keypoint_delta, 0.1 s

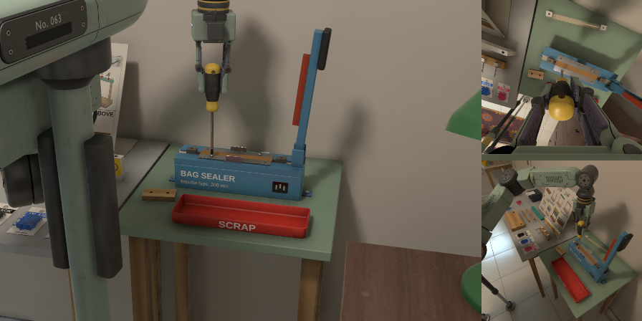R -49 400 1266, -1 100 -1, 99 1 16, 30. Base. Camera 642, 1 41 91, 100 -3 0

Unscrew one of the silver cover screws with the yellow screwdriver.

R498503498536500498468500506
